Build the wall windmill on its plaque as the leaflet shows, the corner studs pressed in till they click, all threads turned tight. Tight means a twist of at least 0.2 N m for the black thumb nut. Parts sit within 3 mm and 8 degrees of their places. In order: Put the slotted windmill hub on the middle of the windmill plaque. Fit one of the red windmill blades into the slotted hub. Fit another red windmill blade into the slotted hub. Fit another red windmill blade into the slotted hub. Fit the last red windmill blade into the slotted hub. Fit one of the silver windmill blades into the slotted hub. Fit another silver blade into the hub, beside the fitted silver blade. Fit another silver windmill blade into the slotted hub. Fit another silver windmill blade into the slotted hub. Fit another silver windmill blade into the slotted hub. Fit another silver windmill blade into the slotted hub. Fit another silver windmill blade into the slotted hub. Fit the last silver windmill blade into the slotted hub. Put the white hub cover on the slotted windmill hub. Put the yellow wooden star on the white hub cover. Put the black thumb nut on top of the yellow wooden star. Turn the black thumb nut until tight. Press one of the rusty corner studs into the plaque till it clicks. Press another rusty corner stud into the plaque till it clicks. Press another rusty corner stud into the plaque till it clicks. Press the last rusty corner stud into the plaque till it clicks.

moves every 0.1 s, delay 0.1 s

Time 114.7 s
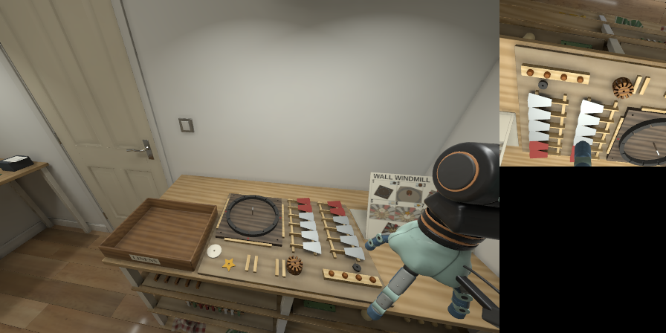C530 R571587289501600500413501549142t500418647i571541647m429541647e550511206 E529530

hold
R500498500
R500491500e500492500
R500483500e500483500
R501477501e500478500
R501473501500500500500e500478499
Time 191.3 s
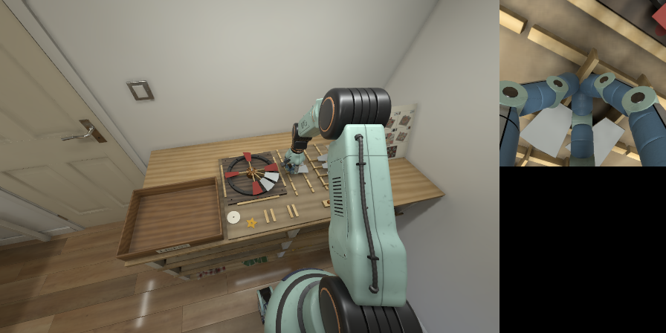C550 R555667387501600500478500598000t500488645i505502647m495502646e551544324 E488550

R494459500500498500500
R480459502500493500500
R463469503499488500500
R451484505499484500500
R446495505500481500500
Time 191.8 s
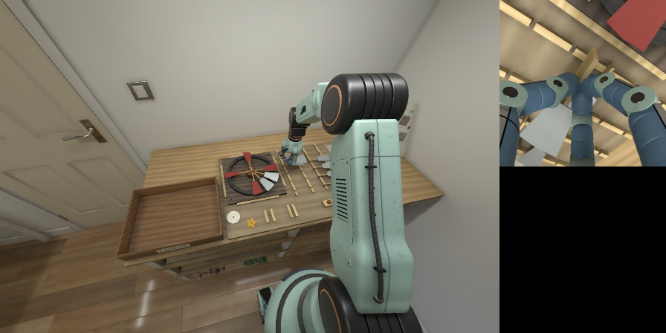C550 R546650388501600500469501595000t500488645i505502647m495502646e547536318 E488550

R444500505500480500500
R445502505500481500500
R451509504500484501500
R459516504500486501500
R476518503500492501500
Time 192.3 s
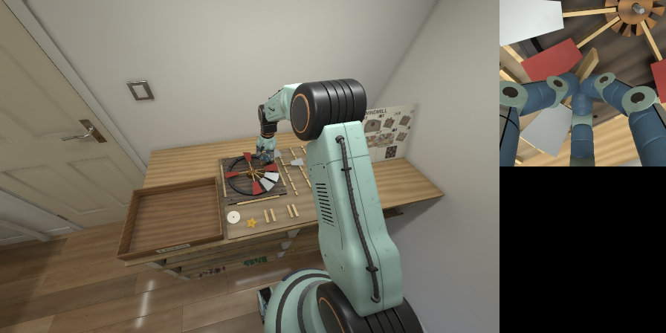C550 R518650391501600500439501579000t500488645i505502647m495502646e533541320 E488550

R491516501500497501500
R498510500
hold
hold
hold
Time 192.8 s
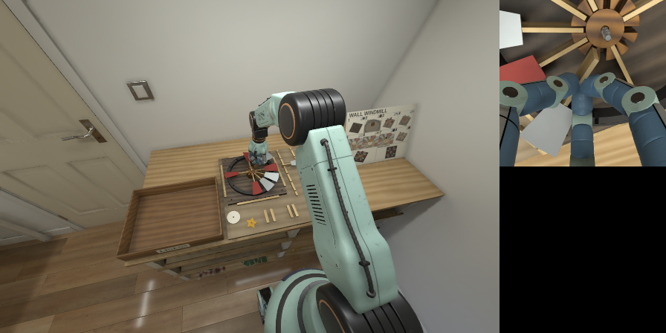C550 R511657392501600500433501574000t500488645i505502647m495502646e530546322 E488550

R502500500503500501500
R503501500505500502500
R502501500
R500502500
R499505501
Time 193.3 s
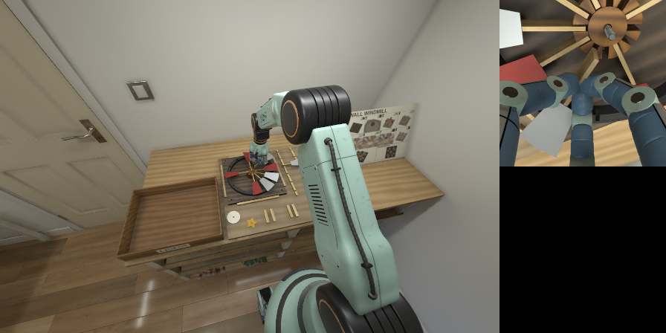C550 R511657392499600504433496574000t500488645i505502647m495502646e530544321 E488550

R500506500
R500507500
R500508499
R500510499
R500511499
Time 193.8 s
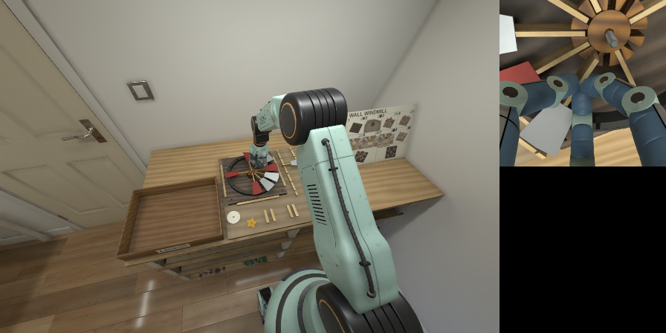C550 R511661392499600504433496574000t500488645i505502647m495502646e530545322 E488550

R500508500
hold
hold
hold
Rt500491500i502502500m497502500
Rt500490499i504503500m496503500
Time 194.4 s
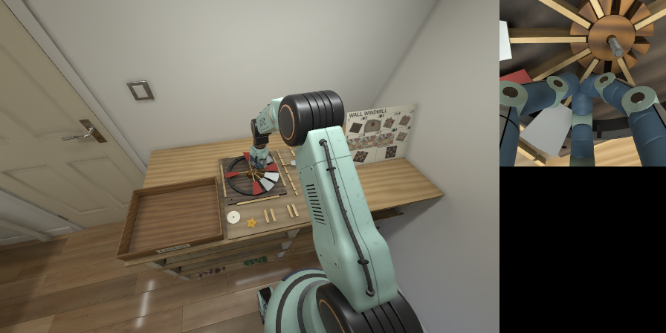C550 R511664392499600504433496574000t500488645i505502647m495502646e530547323 E488550

Rt500491497i503503500
Rt500494499
Rt500500502
Rt500504504
Rt500505503
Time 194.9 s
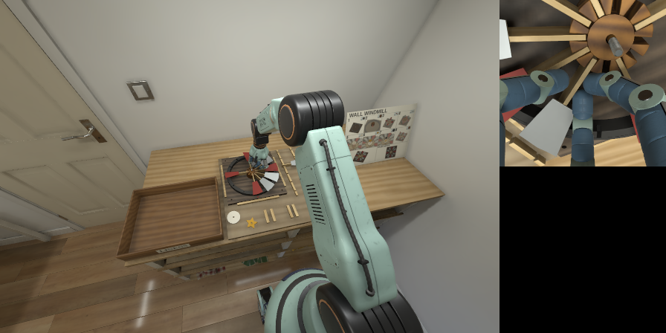C550 R511664392499600504433496574011t500479644i508505647m492505646e530547323 E488550

Rt500504502
hold
hold
hold
hold
R500496500
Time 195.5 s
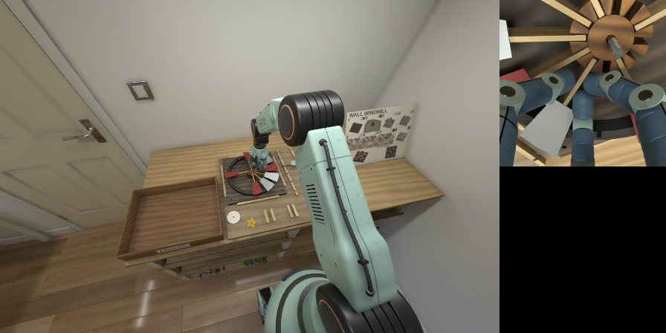C550 R511664392499600504433496574008t500484647i508505647m491505646e530547323 E488550

R500490500
R500484500
R501480500
R506476501500502500500
R515475504499506500500
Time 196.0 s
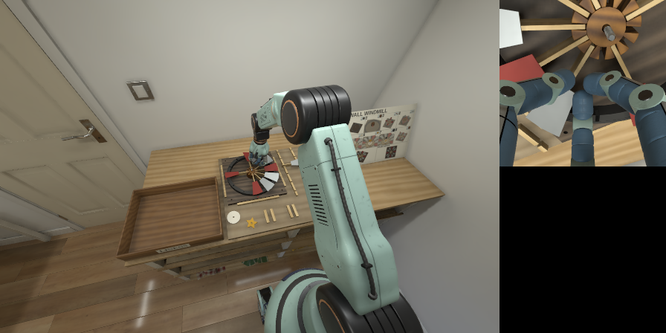C550 R512656392499600504433496574008t500484647i508505647m491505646e531544321 E488550

R531483508499511500500
R545493512498516500500
R551499513498519499500
R552501512498519499500
R551503512499519499500
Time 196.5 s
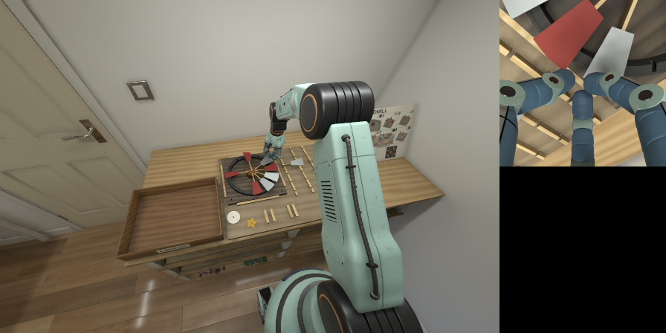C550 R532650397500600502455498589008t500484647i508505647m491505646e539542321 E488550

R549510512499518499500
R536523509499513499500
R521533506499508499500
R509530503500504499500
R503519501
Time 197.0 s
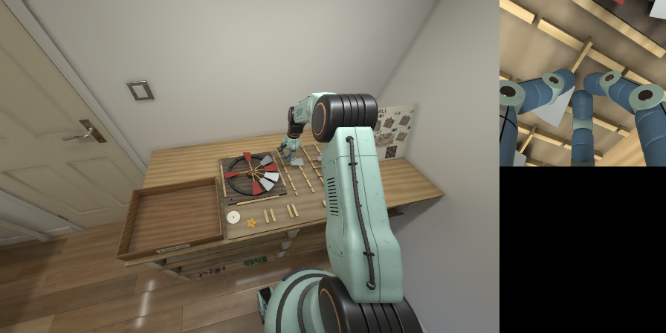C550 R552661401501600499478501598008t500484647i508505647m491505646e549550328 E488550

R501509499
R500503499
hold
hold
R500506500
R500511499
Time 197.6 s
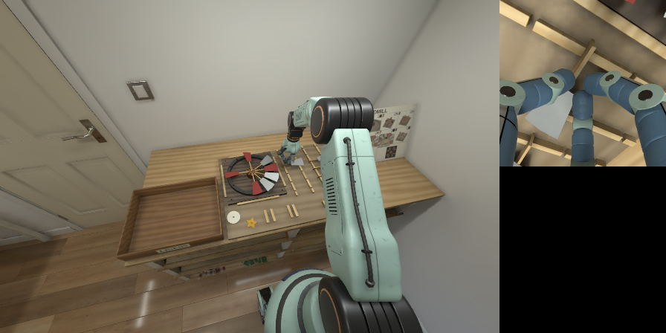C550 R552664401501600500478501598008t500484647i508505647m491505646e550553329 E488550

R500513499
R499511500
R500507500
hold
R500500500
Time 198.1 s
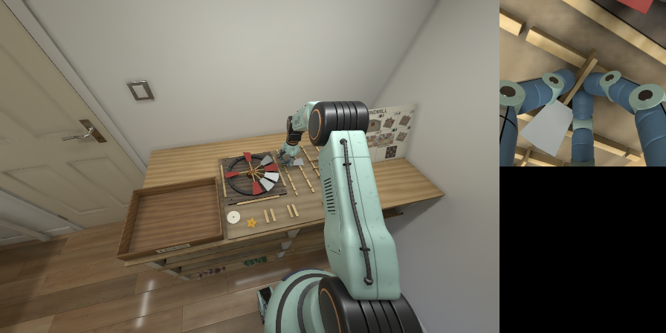C550 R552670401501600500478501598008t500484647i508505647m491505646e550556331 E488550

hold
Rt500507499i496497500m504498500
hold
Rt500506499i496497500m504498500
Rt500506497i493496495m506496496
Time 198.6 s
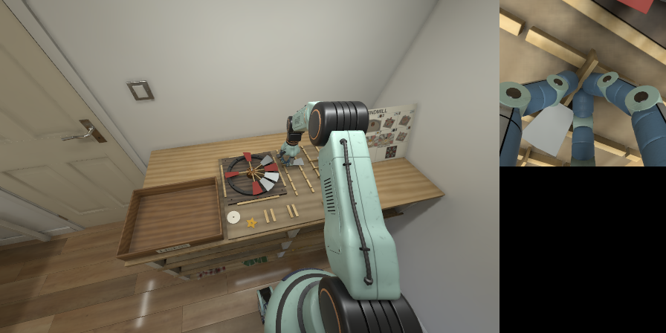C550 R552669401501600500478501598004t500487648i507504648m493505647e550556331 E488550

Rt500515491i481488485m518489486
Rt500524484i471483474m528483475
Rt500526483i470482472m529483473
hold
R500499500m529483474
R500492500
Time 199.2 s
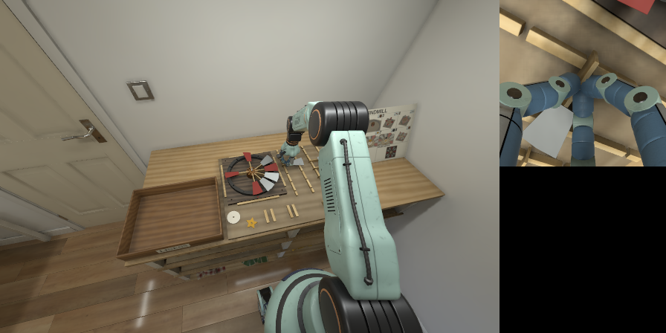C550 R552670401501600500478501598000t500489646i505503646m495503645e550556331 E488550

R500483500
R499468500500499500500
R494456499500496500500
R477459496500486500500
R460471494499475500500
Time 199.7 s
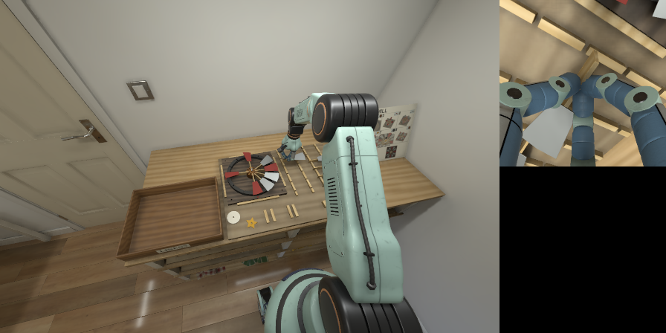C550 R550654401501600500474500596000t500490646i505503646m495503645e548546325 E488550

R448484493499467500500
R445495492500464500500
R443500491500462501500
R444502491500463501500
R449508493500467500500
